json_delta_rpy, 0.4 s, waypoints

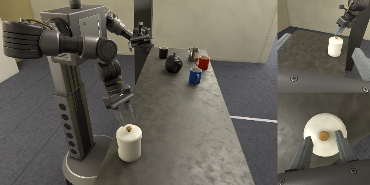R 531 -432 179, 39 -14 -91, -34 -94 0, 41. L 443 -5 334, 44 -90 -7, -89 -42 -17, 110. Camera 778 -965 651, -30 81 -51, 94 35 0

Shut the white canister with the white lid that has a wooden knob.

{"right": {"position": {"x": -21.4, "y": 7.6, "z": 44.2}, "rotation": {"roll": 0.1, "pitch": -0.2, "yaw": 0.0}, "grip": 0.93}, "left": {"position": {"x": -0.4, "y": 0.6, "z": -0.2}}}
